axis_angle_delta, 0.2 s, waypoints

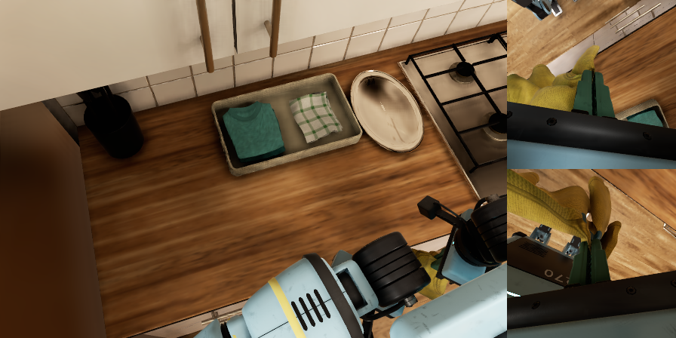R 304 -41 1250, -1 0 -100, 70 -71 0, 3. L 302 129 1250, -1 1 -100, 71 70 0, 2. Base. Camera 265 317 1944, 40 -13 -91, -29 -96 1

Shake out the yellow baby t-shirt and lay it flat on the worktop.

right position: 0.0 0.0 -0.3; rotation: -0.42 -0.02 -0.91 0.1; gripper: 0.0
left position: 0.0 0.0 -0.3; rotation: 0.50 0.20 0.84 0.1; gripper: 0.0
base: 0.0 0.0 0.0
